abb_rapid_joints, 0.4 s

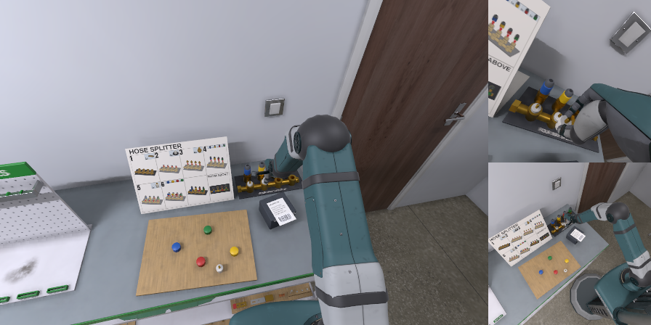R joints -4 52 99 -10 12, 673 66 140, 3 12 -99, 100 -9 1, 9, tips 15 30 124, 15 64 125, 7 45 63. Torso joints 835. Base. Camera 20 172 928, 69 -1 -73, -2 -100 0
MoveAbsJ [-4.1,52.4,99.0,-9.8,11.7], vmax, fine, tool0;
g_MoveTo 9.1;
Set_thumb [15.2,30.0,123.8];
Set_index [15.1,63.6,125.0];
Set_middle [6.6,44.7,62.5];
Set_torso [835.3];
Set_base [0.0,0.0,0.0];

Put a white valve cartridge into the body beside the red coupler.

MoveAbsJ [1.8,59.5,85.3,-3.6,11.5], vmax, fine, tool0;
g_MoveTo 0.0;
Set_thumb [20.2,70.0,103.8];
Set_index [23.2,24.6,103.1];
Set_middle [6.6,44.8,62.5];
Set_base [0.1,0.0,0.0];
